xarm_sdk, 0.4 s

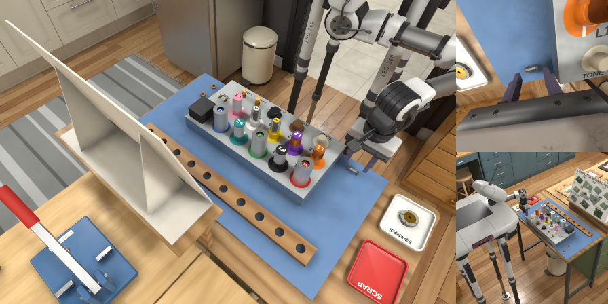R 558 263 919, 0 -1 -100, -2 -100 1, 44. Base. Camera 1123 299 1572, -45 -39 -80, -66 75 0
arm.set_servo_cartesian([557.6, 262.5, 919.4, 179.1, -0.1, -1.1])
arm.set_gripper_position(336)
base.move(0.0, 0.0, 0.0)

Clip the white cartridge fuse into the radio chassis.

arm.set_servo_cartesian([557.3, 262.2, 904.2, 179.4, -0.2, -1.1])
base.move(-0.1, -0.2, 0.0)
